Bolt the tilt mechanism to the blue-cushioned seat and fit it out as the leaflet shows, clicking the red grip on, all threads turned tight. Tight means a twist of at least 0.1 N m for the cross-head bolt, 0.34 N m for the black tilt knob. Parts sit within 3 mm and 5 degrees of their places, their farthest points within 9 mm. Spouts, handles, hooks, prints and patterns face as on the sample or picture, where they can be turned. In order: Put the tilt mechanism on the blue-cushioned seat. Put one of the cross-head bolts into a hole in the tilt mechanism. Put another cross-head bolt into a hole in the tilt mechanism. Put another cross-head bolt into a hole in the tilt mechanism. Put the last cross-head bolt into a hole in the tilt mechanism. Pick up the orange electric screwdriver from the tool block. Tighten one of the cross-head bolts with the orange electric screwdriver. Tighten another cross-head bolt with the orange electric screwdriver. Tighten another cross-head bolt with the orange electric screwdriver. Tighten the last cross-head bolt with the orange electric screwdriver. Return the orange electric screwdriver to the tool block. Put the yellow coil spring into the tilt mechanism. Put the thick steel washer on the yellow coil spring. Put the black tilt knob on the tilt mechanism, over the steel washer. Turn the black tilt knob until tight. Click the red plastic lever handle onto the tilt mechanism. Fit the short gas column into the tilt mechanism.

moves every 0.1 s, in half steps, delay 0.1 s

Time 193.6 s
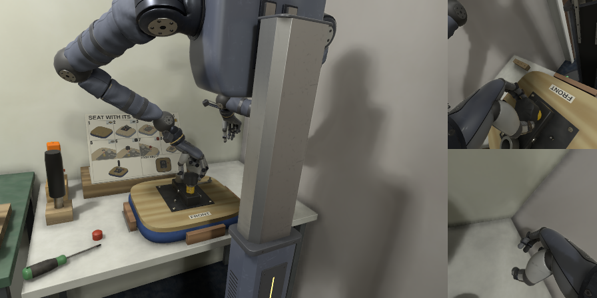C518 R513592571500600500546500589040t515519624i524575625m506575625r490540566l478539559e571548506 L479605481499600501400499492045t516486625i524427625m507426625r490457556l478458551e398513448

L499506502500582500500
L498506499498596499500
L499506502498604499500
L499506502498606499500
L499506502500606500500e572498570
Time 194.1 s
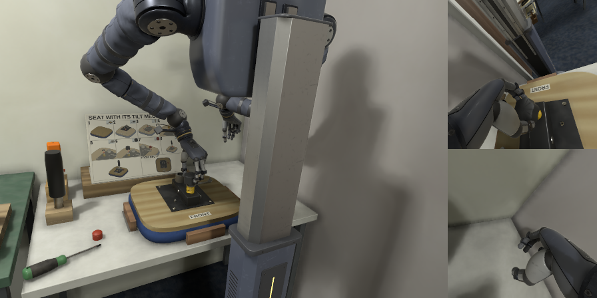C518 R513591571500600500546500589040t515519624i524575625m506575625r490540566l478539559e571548506 L479605481500600501429500570045t517486625i524426625m507425625r490457556l478458551e408514462

L499506502500604500500e574506558
L500506503500598500500
L500506503500588500500t502461488i497519496m499518494e556520526
L500506503499558502500t500483497i499508499m499508498
Lt500501500i500499500m500500501
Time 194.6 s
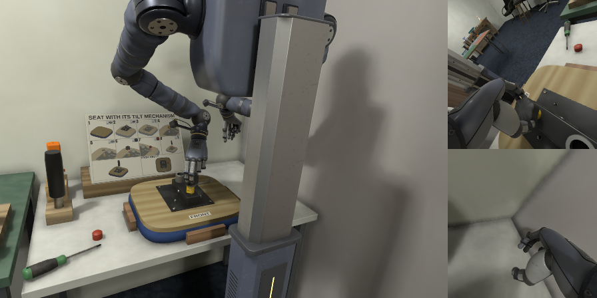C518 R513592571500600500546500589040t515519624i524575625m506575625r490540566l478539559e570548506 L479605481500600501508499600045t518485625i524426625m507425625r490457556l478458551e425515475

Lt499502500i500499500m500499500
L500504503500502500500t499503500i500498500m501498500
Lt499504500i500497500m500497500
Lt499508500i500491500m500490500r500502503l500501503
Lt498505500i499490500m499490500r500501503
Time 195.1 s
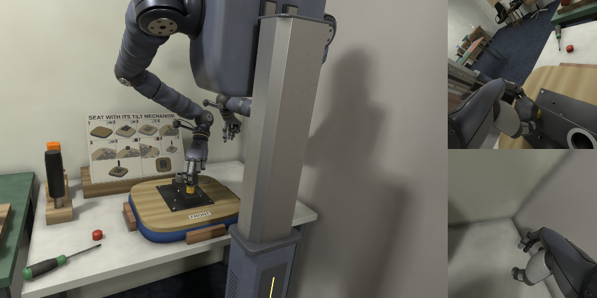C518 R513592571500600500546500589040t515519624i524575625m506575625r490540566l478539559e571548506 L479605481500600500513500599054t517490625i525421625m507421625r490457556l478458551e427516476

Lt498501500i499495500m499494500r500502507l501502506
Lm499500500l501501504
Lt499498500i500502500r500500504l500500503
Lm500502500r500500502l500500502
L501500498500498500500r500500502
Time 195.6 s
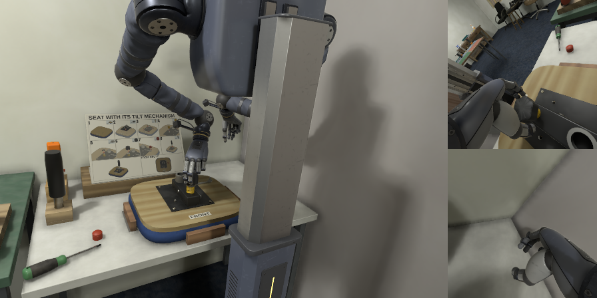C518 R513592571500600500546500589040t515519624i524575625m506575625r490540566l478539559e571548506 L479605481500600500513500599063t515492625i524415626m506414625r490459564l478460557e427516476

L501500498500472500500
L500500500500438500500l501500501
L498502499501414498500r500501501
L498500499501402498500
L500500500500398500500l500501501
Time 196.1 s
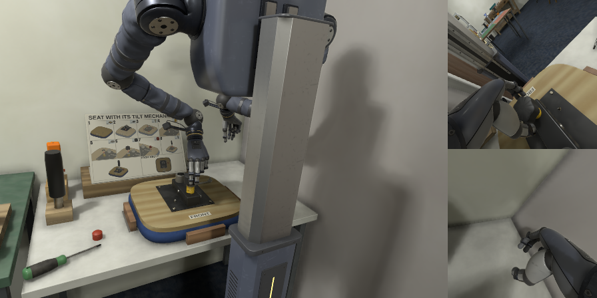C518 R513592571500600500546500589040t515519624i524575625m506575625r490540566l478539559e571548506 L479605481500600501464499593062t515492625i524415626m506415625r490460566l479460559e420518469

L502500501500396500500e437506425
L503500500501396498500
L500500500501398498500
L500500500501402498500
L500500500501406498500
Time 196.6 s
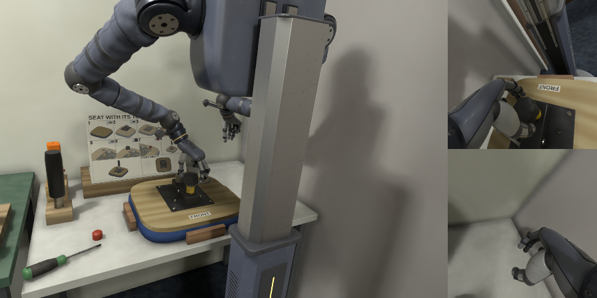C518 R513592571500600500546500589040t515519624i524575625m506575625r490540566l478539559e571548506 L479606481499600500402499521062t515492625i524415626m506415625r490460566l478461560e403521448

L501500498500410500500
L503500500500414500500e498538405
L504498501503414500500
L503500500502410501500
L500500500502408501500
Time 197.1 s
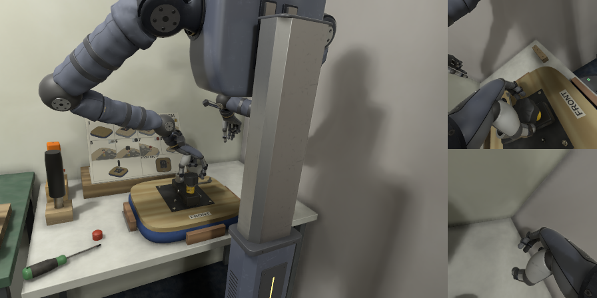C518 R513592571500600500546500589040t515519624i524575625m506575625r490540566l478539559e571548506 L480605481500600499419500441062t515492625i524415626m506415625r490460566l478461560e401528424

L499500502502402501500
L497500503502398504500
L497500500502396504500
L497500500500394503500e639554436
L500500500500394503500
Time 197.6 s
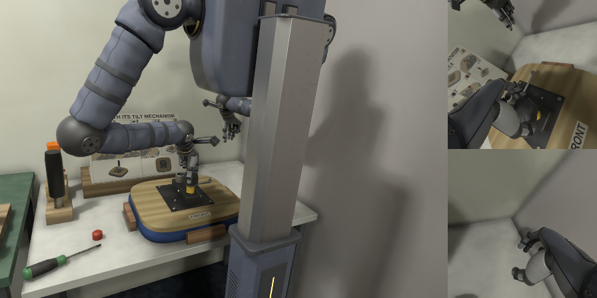C518 R513592571500600500546500589040t515519624i524575625m506575625r490540566l478539559e571548506 L479605481501600499501499400062t515492625i524415626m506415625r490460566l478461560e426546395

L500500500500396503500e650536479
L498500499500404503500
L500500500500416503500
L503500500499446502500
hold
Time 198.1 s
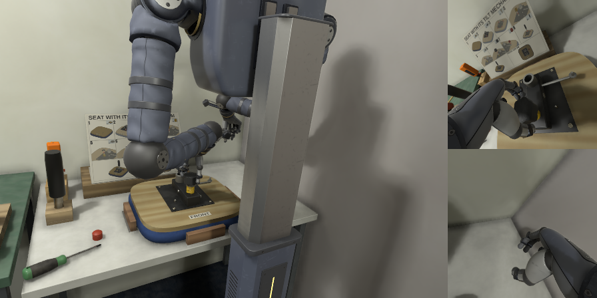C518 R513592571500600500546500589040t515519624i524575625m506575625r490540566l478539559e571548506 L479605482501600500577500436062t515492625i524415626m506415625r490460566l478461560e462555390

hold
L498500499499500502500t500497500i500503500m500503500
Lt500496500i500505500m500505500
Lt500496500m500505500
Lt500496500i500505500m500505500
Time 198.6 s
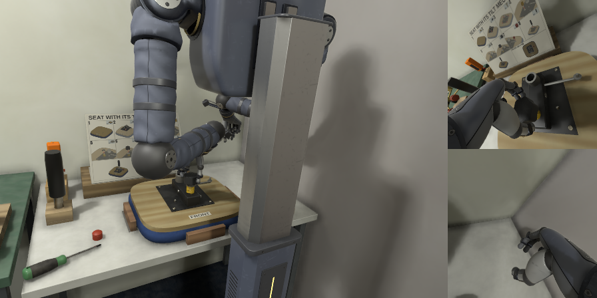C518 R513592571500600500546500589040t515519624i524575625m506575625r490540566l478539559e571548506 L479605481500600500579500439056t515489625i524419626m506418625r490460566l478461560e466555391

Lt500496500i500505500m500505500
Lt500496500i500505500m500505500
Lt500501500i500505500m500502500
Lt500494499i499503499m500503499
Lt501476496i499510498m500510497r500499498l501499498
Lt503461489i498518496m499518494r500500497
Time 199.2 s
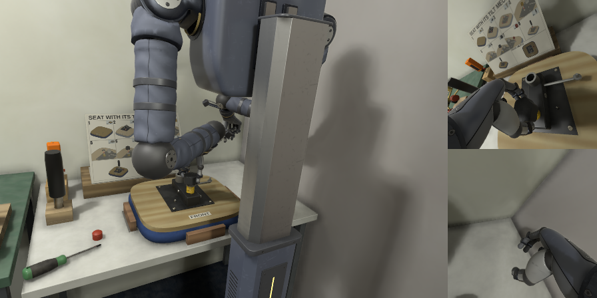C518 R513592571500600500546500589040t515519624i524575625m506575625r490540566l478539559e571548506 L479605481500600500579500439049t515488625i524424626m506423625r490460566l478461560e466555392

Lt504456486i498521495m499521493l501499497
Lt504456485i498523494m499523492r500500497
Lr500500497l500500498
Li497523494r500500497l500500498
Lr500500497l500500498
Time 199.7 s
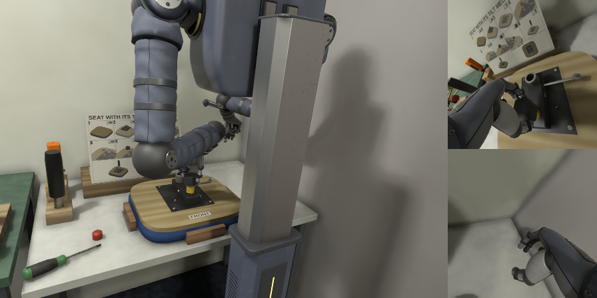C518 R513592571500600500546500589040t515519624i524575625m506575625r490540566l478539559e571548506 L479605481500600499579500439045t515484624i525426625m506424625r490460562l479460556e466555391

L500500500500504500500
L500500500500532500500t504456484r500499497l500499498e451498493
L500500500500566500500
L500500500500588500500
L500500500501598498500r500499498l500499498e360472506
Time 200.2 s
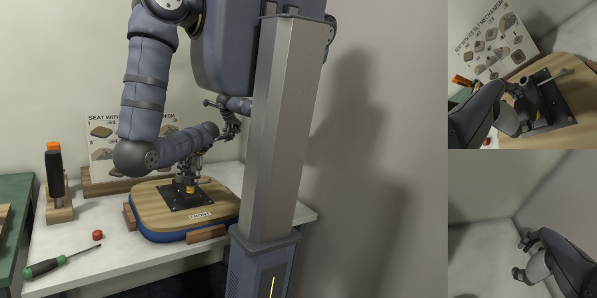C518 R513592571500600500546500589040t515519624i524575625m506575625r490540566l478539559e571548506 L479605481500600499555499416045t516484624i523425625m505424625r490459558l478459553e456554390

L500500503501604498500
L500500503501604498500
L502500501501604498500t502456484r500498499
L502500501500604500500e375436591
L502500501498602499500
